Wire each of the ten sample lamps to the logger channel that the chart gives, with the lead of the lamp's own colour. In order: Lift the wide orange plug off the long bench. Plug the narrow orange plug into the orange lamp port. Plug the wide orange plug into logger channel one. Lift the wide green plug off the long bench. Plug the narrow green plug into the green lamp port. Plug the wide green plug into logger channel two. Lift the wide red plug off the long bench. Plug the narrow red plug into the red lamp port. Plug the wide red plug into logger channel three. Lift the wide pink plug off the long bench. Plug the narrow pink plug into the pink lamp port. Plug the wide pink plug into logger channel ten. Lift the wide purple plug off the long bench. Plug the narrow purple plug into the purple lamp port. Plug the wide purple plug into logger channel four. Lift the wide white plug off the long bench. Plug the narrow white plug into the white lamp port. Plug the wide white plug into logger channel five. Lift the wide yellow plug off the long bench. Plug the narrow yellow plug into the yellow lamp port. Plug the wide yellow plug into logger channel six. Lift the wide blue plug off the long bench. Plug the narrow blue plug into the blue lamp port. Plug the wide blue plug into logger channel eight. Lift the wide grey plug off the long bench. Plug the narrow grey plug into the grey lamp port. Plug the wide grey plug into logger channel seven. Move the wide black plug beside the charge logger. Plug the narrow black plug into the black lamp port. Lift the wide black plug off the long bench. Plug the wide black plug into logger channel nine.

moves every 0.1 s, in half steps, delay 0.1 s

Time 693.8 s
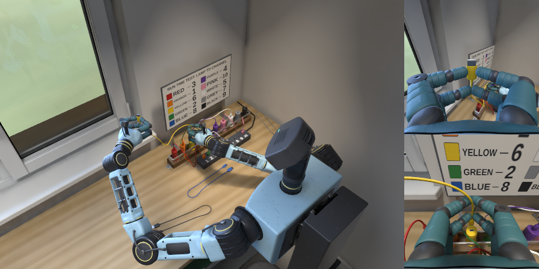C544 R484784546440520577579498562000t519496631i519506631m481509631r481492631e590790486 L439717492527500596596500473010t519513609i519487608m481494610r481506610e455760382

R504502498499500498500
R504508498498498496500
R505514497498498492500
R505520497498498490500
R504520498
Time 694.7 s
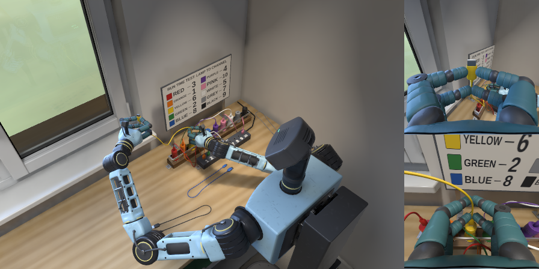C544 R484788545440524576578495563000t519496631i519506631m481509631r481492631e591790486 L439717492527500596596500473010t519513609i519487608m481494610r481506610e455760382

R499506503
R501506502
R501506502
R501508502
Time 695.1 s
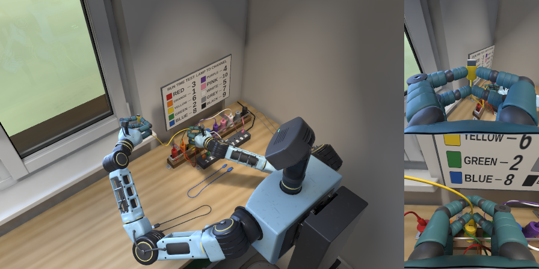C544 R484789546440525576578494563000t519496631i519506631m481509631r481492631e590790486 L439717492527500596596500473010t519513609i519487608m481494610r481506610e455760382

R501510502
R503514501
R503516501
R504520503
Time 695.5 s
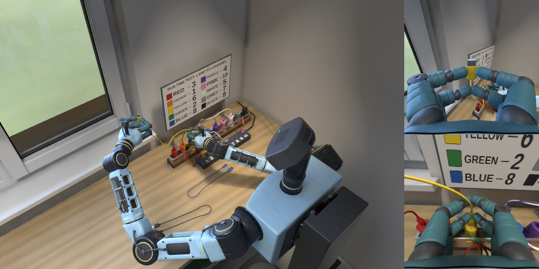C544 R484790546440524576578494563000t519496631i519506631m481509631r481492631e590790486 L439717491527500596596500473010t519513609i519487608m481494610r481506610e455760382

R504522503
R503524505
R502524504e504500503
hold
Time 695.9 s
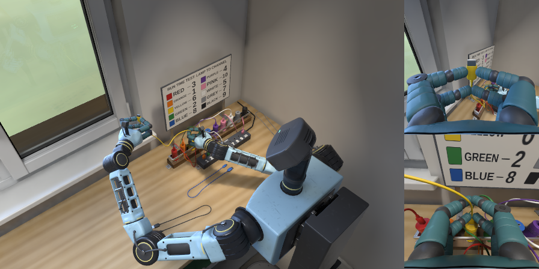C544 R484792546440524576578495563000t519496631i519506631m481509631r481492631e590791485 L440717491527500596596500473010t519513609i519487608m481494610r481506610e455760383

hold
R504508503
R505502502
R505498502
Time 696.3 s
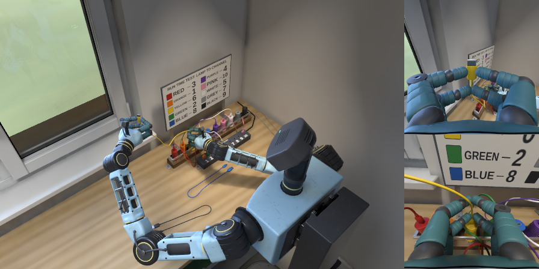C544 R484792546440524576578494563000t519496631i519506631m481509631r481492631e590790486 L440717491527500596596500473010t519513609i519487608m481494610r481506610e455760383

R504496500
hold
hold
hold
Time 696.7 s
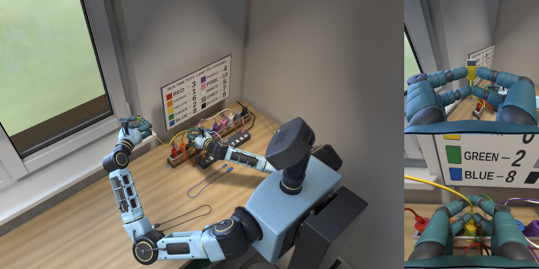C544 R484791546440525576578494563000t519496631i519506631m481509631r481492631e590790486 L439717492527500596596500473010t519513609i519487608m481494610r481506610e455760383

hold
Rt500509495i500485492m500486493r500514493
Rt500501498i500494496m500494497r500506497
Rt500493500i500505499m500503500r500496500
Rt500490500i500509500m500506500r500493500
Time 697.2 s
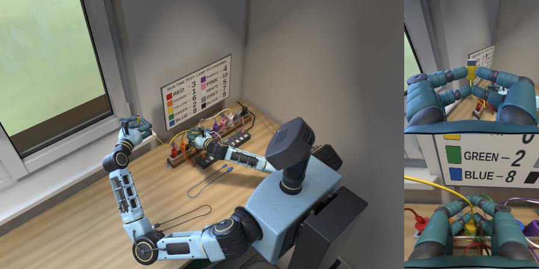C544 R484791546440525576578494563000t519494631i519506631m481509631r481492631e590790486 L439717492527500596596500473010t519513609i519487608m481494610r481506610e455760382

Rm500507500r500492500
hold
Rm500502500r500497500
hold
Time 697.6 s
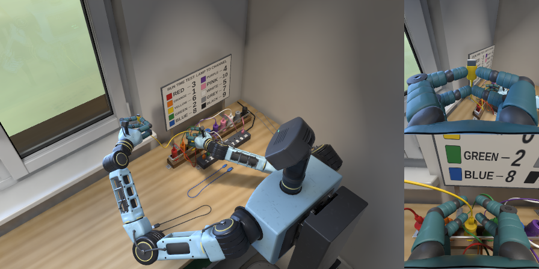C544 R484791546440525576578494563013t519485631i519515631m481515631r481485631e590790486 L439717492527500596596500473010t519513609i519487608m481494610r481506610e455760382

Rr500501500
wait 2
R507496497
R511494490
R521486479
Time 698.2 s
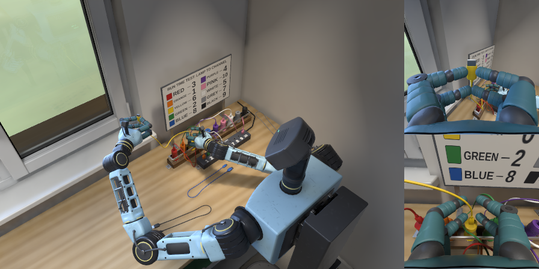C544 R484791546440525576578494563014t519485631i519515631m481515631r481485631e590790486 L439717492527500596596500473010t519513609i519487608m481494610r481506610e455760382

R528480467
R540470450501498502500
R551464436500496500500t500493500i500506500m500506500r500493500e547516491
R561456418498488501500t500491500i500508500m500508500r500491500e564514494
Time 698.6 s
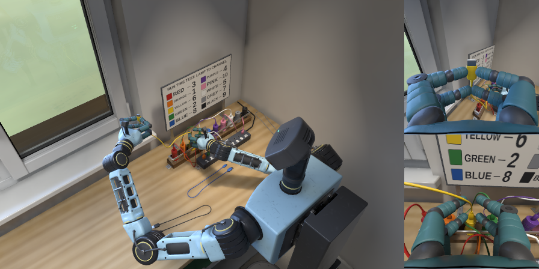C544 R487789542440525576578495563014t519485631i519515631m481515631r481485631e594792485 L439717492527500596596500473010t519513609i519487608m481494610r481506610e455760382

R566452400498478501500e578510501
R566450382496462502500e595504508
R565446370493450503500e604492519
R559446368487442506500i500501500e600478528
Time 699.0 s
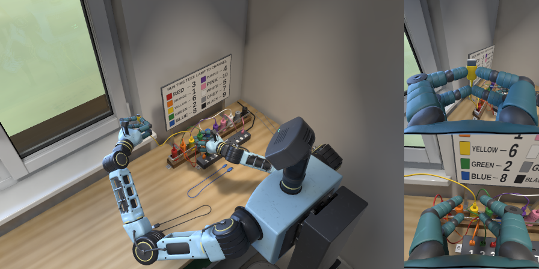C544 R497782527433526570571496570030t519477631i519522631m481522631r481477631e605794484 L439717492527500596596500473010t519513609i519487608m481494610r481506610e455760382

R547446376477440507500e586468537
R524454400457446507500e550464545
R501460427436452506500
R481466449420458505500
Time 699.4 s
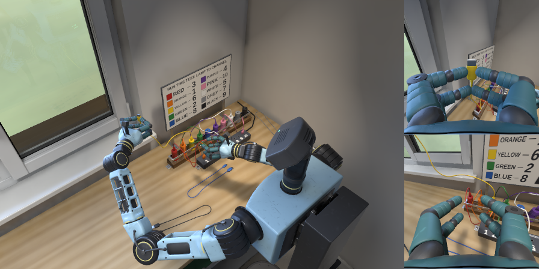C544 R504774508415529544547506588031t519476631i519523631m481523631r481476631e619791488 L440717492527500596596500473010t519513609i519487608m481494610r481506610e455760383

R468468464409460503500
R462470471402462502500
R459472475399462501500 L504500498499500503500
R459474473399464501500 L509508496501506511500
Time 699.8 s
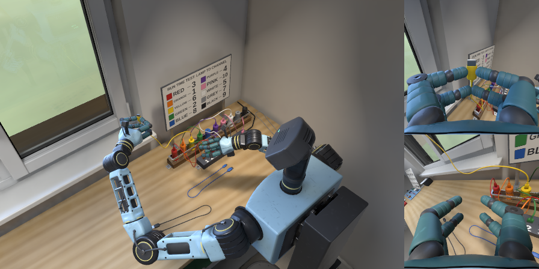C544 R499770500408539509528547584031t519476631i519523631m481523631r481476631e616787495 L439717492527500596596500473010t519513609i519487608m481494610r481506610e455760383

R459478473399464501500 L518520491500514522500
R457480470400466503500 L533542482500528542500
R454482469400466503500 L548562475505540562500
R454486464400466503500 L558580468514552575500
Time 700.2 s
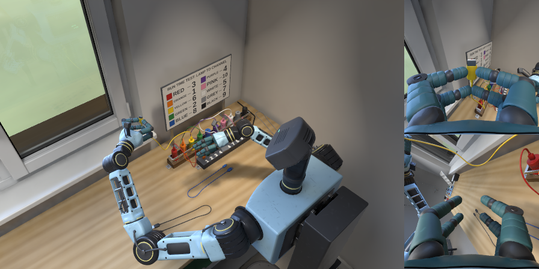C544 R492767495410532471514585551031t519476631i519523631m481523631r481476631e607786496 L441720491532503595594509467010t519513609i519487608m481494610r481506610e455760383

R453488462403466501500 L563590464522562580500
R451488461417472502500 L564594458535568579500
R447490463432478501500 L563598455547572575500
R444492465456486501500 L560600454559572569500
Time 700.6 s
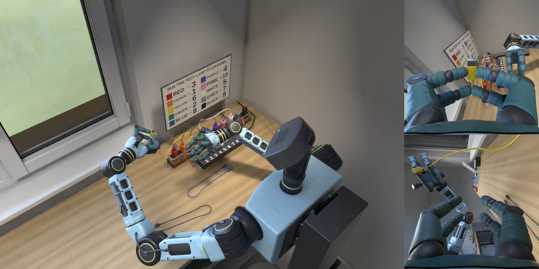C544 R485764489418508444508600503031t519476631i519523631m481523631r481476631e595789490 L451734485555512583569548446010t519513609i519487608m481494610r481506610e457765384

R439494469 L557602453571570561500
R438496472 L554600455580566553500
R442498475 L550596456584560542500
R452496478 L541580465574548531500
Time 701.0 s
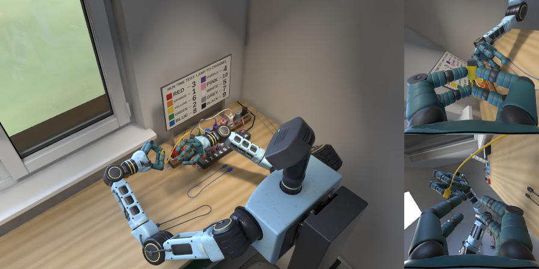C544 R475763484422496438508598484031t519476631i519523631m481523631r481476631e585788487 L459750478578510562526584453010t519513609i519487608m481494610r481506610e462771388

R466496485 L532560474556534520500
R481498492 L520534486535520512500
L512516492
hold
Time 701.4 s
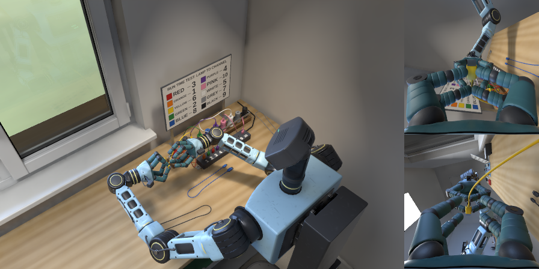C544 R468763481422496438508598484031t519476631i519523631m481523631r481476631e579785486 L464760473589502546507598482010t519513609i519487608m481494610r481506610e466776391

R502498499
hold
hold
R498498496
R492496493
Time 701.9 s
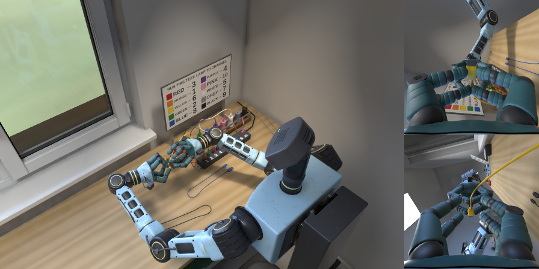C544 R467763481421496438508598484031t519476631i519523631m481523631r481476631e579785486 L465761472590502544505599484010t519513609i519487608m481494610r481506610e466776392

R481494487498498501500
R473494480
R470494479
R472494478499500498500
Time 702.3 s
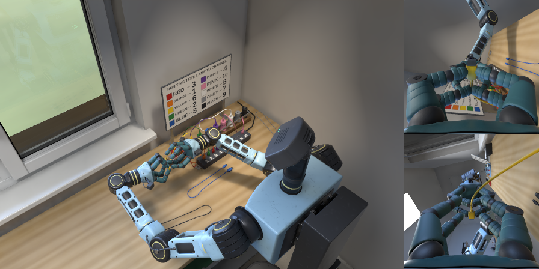C544 R465763480422496438508598484031t519476631i519523631m481523631r481476631e576784485 L465761472590502544505599484010t519513609i519487608m481494610r481506610e466776392

R481496483
R490496487
R497498493
hold
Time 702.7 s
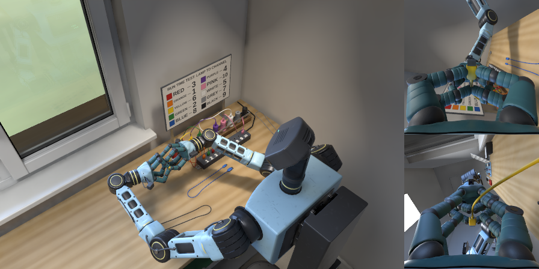C544 R460762477422496438508598483031t519476631i519523631m481523631r481476631e573783484 L465761472590502544505599484010t519513609i519487608m481494610r481506610e466776392

hold
hold
R503500501501500502500
R503502501501502502500t500504500i500495500m500496500r500504500
hold
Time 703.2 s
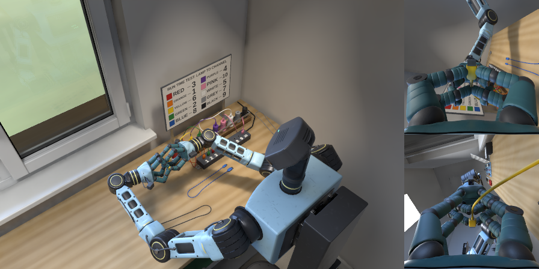C544 R460762476422496438508598484031t519476631i519523631m481523631r481476631e573782484 L465761472590502544505599484010t519513609i519487608m481494610r481506610e466776392

Rt500504500i500495500m500496500r500504500
R504500498501500502500t500504500i500495500m500496500r500504500
Rt500504500i500495500m500496500r500504500
Rt500504500i500495500m500496500r500504500
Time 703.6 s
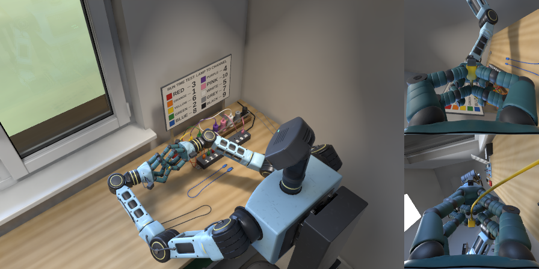C544 R460762476421496438507598484020t519481631i519517631m481519631r481481631e573783483 L465761472590502544505599484010t519513609i519487608m481494610r481506610e466776392

Rt500504500i500495500m500496500r500504500
Rt500504500i500495500m500496500r500504500
Rt500504500i500495500m500496500r500504500
Rt500504500i500495500m500496500r500504500
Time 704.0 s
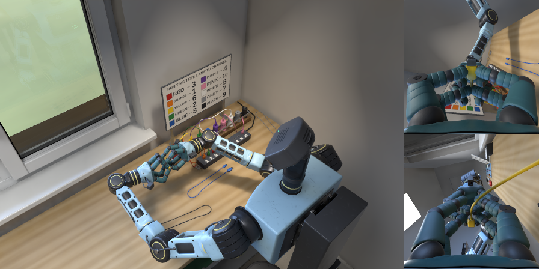C544 R460763476421496438507598484009t519486631i519512631m481514631r481485631e573783483 L465761472590502544505599484010t519513609i519487608m481494610r481506610e466776392

Rt500504500i500495500m500496500r500504500
Rt500504500i500495500m500496500r500504500
Rt500504500i500496500m500496500r500504500
Rt500504500i500497500m500501500r500499500
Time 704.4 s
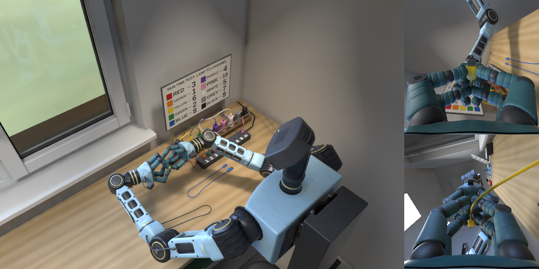C544 R460762476421496438507598484000t519491631i519507631m481510631r481489631e573783483 L465761472590502544505599484010t519513609i519487608m481494610r481506610e466776392

Rt500504500m500502500
R503498501t500502499i500495498m500496499r500504499
Rt500503498i500493497m500493498r500507498
hold
Rt500504498i500491496m500492497r500508497 Lm500505497r500495497
Rt500508496i500486493m500487494r500514494
Rt500510495i500483491m500484492r500517492
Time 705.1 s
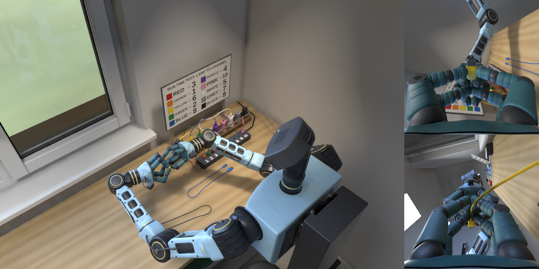C544 R460762476421496438507598484000t519493631i519505631m481508631r481491631e573783483 L465761472590502544505599484010t519513609i519487608m481494610r481506609e466776392

Rr500516492 Lt500498499
Lt500500499i500501499m500501497r500499497
Lt500503500i500498500m500494499r500506499
Lt500505501i500495501m500489500r500511500
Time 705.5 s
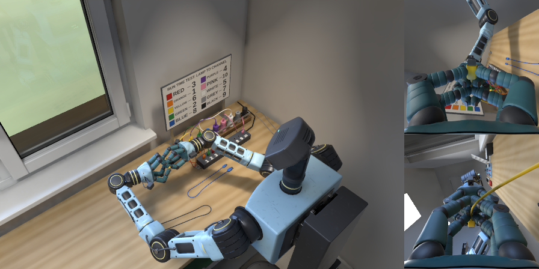C544 R460762476421496438507598484000t519493630i519504631m481508631r481492631e573783483 L465761472590502544505599484010t519513608i519487608m481494610r481506610e466776392

Li500495501m500489500r500511500
Lm500490501r500510501
Lt500501500m500492500r500505500
Lm500496500r500502500
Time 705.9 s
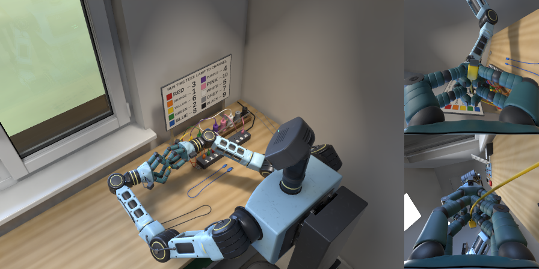C544 R460762477421496438507598484000t519493630i519504631m481508630r481492631e573783483 L465761472590502544505599484019t519518609i519483609m481484609r481517609e466776392

Lm500499500
Lm500502500
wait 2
L496498495
R504498500502500499500 L486498489
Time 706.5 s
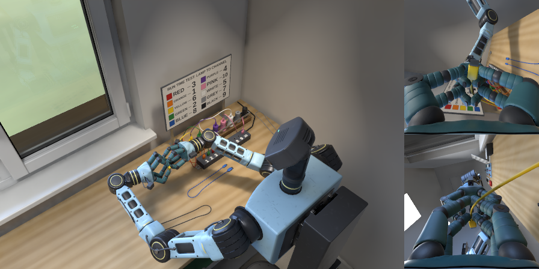C544 R460762477421496438507598484000t519493630i519504631m481508630r481492631e573783483 L465761472590502544505599484020t519518609i519482609m481482609r481519609e466776392

R503500505510502498500 L466498480
R502500513522502496500 L450496473
R501504526546504494500 L438496467
R500506538566506491500 L435496465
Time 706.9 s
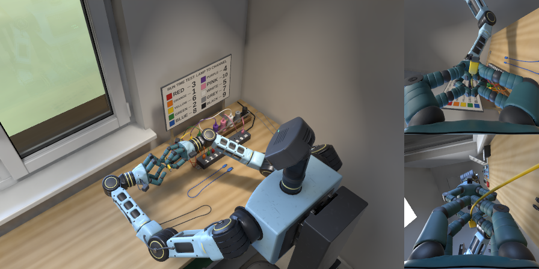C544 R460763478421501439508599490000t519493630i519504631m481508630r481492631e573782484 L459761469590502544506599484020t519518609i519482609m481482609r481519609e464774392

R500508547584508487500 L446496470
R498510552592508485500 L463496473e481468502
R498510552598510482500 L488496470500502500500e485484483
R497512550601510483500 L509498458e492504455
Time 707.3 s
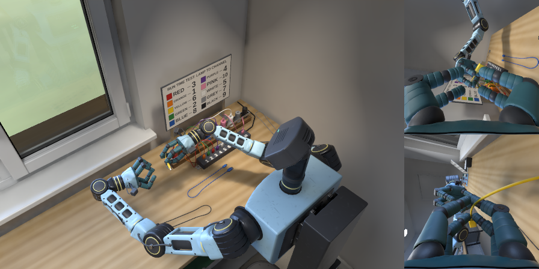C544 R459765485420532449516593533000t519493630i519504631m481508630r481492630e573775493 L450761465590502544506599484020t519518609i519482609m481482609r481519609e461768393

R495512546601510483500 L531500430500504500500e503528421
R495514545601510483500 L549502402501506497500e513542392
R496516542601510483500 L563502380
R496518542599510484500 L567502375500508496500
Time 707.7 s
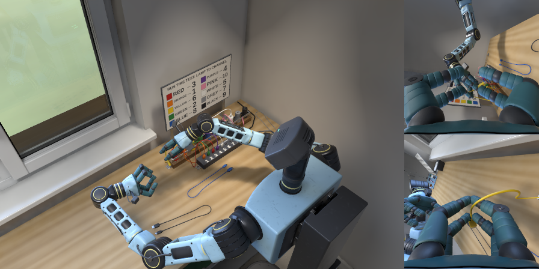C544 R458769493423560478526561575000t519493630i519504631m481508630r481492630e572765500 L454761454590502543506599484020t519518609i519482609m481482609r481519609e461771382

R501520544594510484500 L558502393500508496500
R512520549586512486500 L544500420
R540516565567516488500e517480523 L527500454
R569508580546520494500e548496535
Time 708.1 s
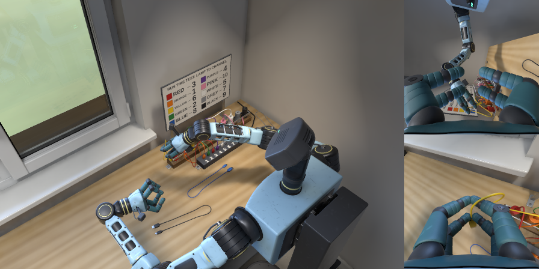C544 R458772501428568516535515593000t519493630i519504631m481508630r481492630e570758502 L462761438591500541507598484020t519518609i519482609m481482609r481519609e465776364

R597502598525524497500e578502547
R616498609513526500500e596510548
R626496613505528502500e606506547 L505498497
R630496616504528503500
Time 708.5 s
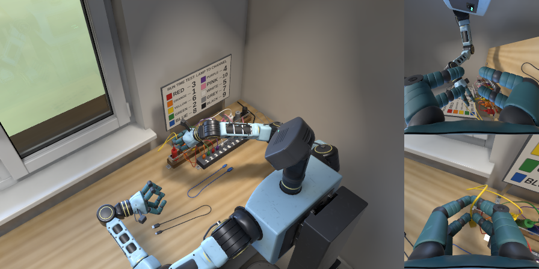C544 R473772516433565535546500589000t519493630i519504631m481508630r481492630e580758508 L463762436592500540507598484020t519518609i519482609m481482609r481519609e466777361

R632496615501528502500
R630494616501528502500
R630494616501528502500e612496518
R632496615502528504500e614488512
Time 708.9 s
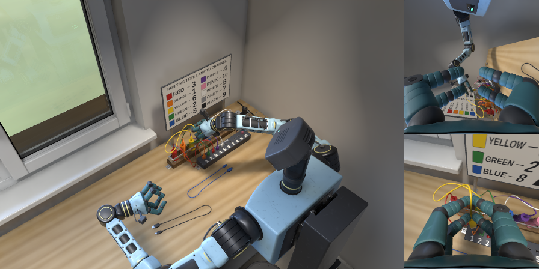C544 R493772534438563546559499581000t519493630i519504631m481508630r481492630e598759514 L463762436592500540507598484020t519518609i519482609m481482609r481519609e466777361

R629498605506526508500
R624504589511526515500
R615516561525524526500
R603530531538522537500
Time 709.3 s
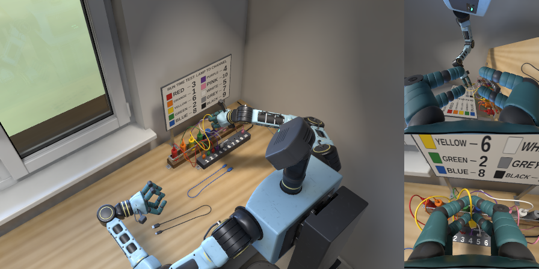C544 R513772551442558557570500572000t519493630i519504631m481508630r481492630e617758515 L463762436592500540507598484020t519518609i519482609m481482609r481519609e466777361

R588546503544518541500e608540449
R568558485544514541500e586560439
R546574480534508530500e553576435
R528588485522504518500e526586434
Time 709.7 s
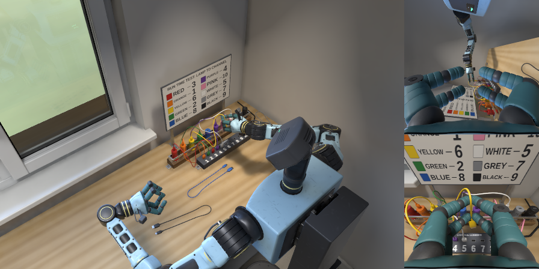C544 R526778553439531573577500564000t519493630i519504631m481508630r481492630e635762508 L463761436592500540507598484020t519518609i519482609m481482609r481519609e466777361

R514594491e507586435
R509590496e497582437
R505570497503502501500e493564448
R505548497e493546461
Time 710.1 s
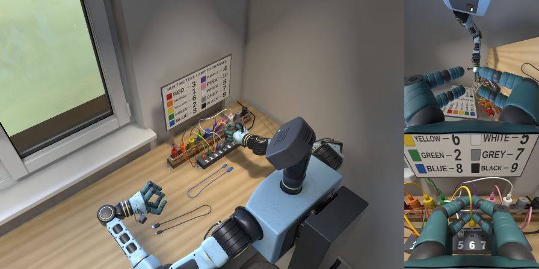C544 R528792552438523575577500564000t519493630i519504631m481508630r481492630e638775498 L463762436592500540507598484020t519518609i519482609m481482609r481519609e466777361

hold
hold
hold
hold
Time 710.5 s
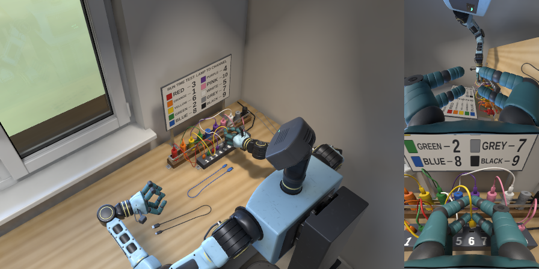C544 R529796551438522576578500563000t519493630i519504631m481508630r481492630e637781493 L463762436592500540507598484020t519518609i519482609m481482609r481519609e466777361

R502500499
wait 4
L499500498
hold
hold
hold
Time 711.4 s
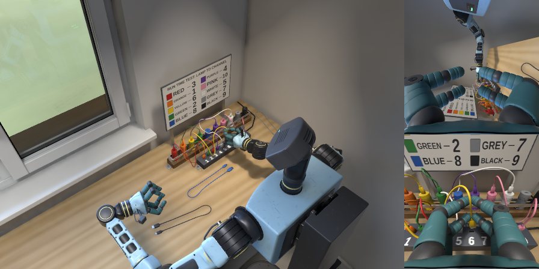C544 R529796551439522576578500563000t519493630i519504631m481508630r481492630e637781493 L463762436592500540507598484020t519518609i519482609m481482609r481519609e466777361

hold
R502502499499506503500
R503508496496514506500e481532474
R502516495494522512500e467554454
R502522495494526512500e458564440
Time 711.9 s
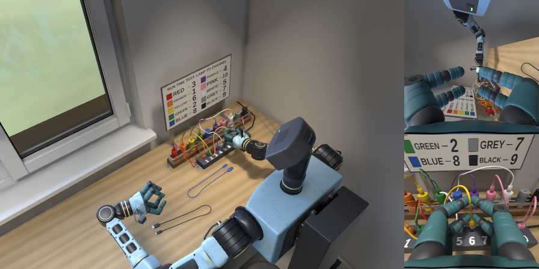C544 R529797551441522578580502560000t519493630i519504631m481508630r481492630e636782492 L463762436592500540507598484020t519518609i519482609m481482609r481519609e466777361

R503520496495522509500e461554445
R502516499e471540456
R501510502e479526470
R500510504e484520476
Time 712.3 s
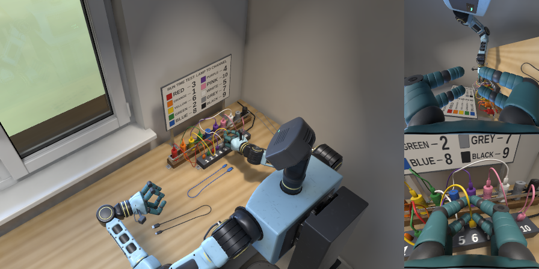C544 R529800551449521583586507551000t519493630i519504631m481508630r481492630e631791484 L463762436592500540507598484020t519518609i519482609m481482609r481519609e466777361

R499508503e486516480
R499506503e488514479
R501506502e489512481
R501508502e489512481
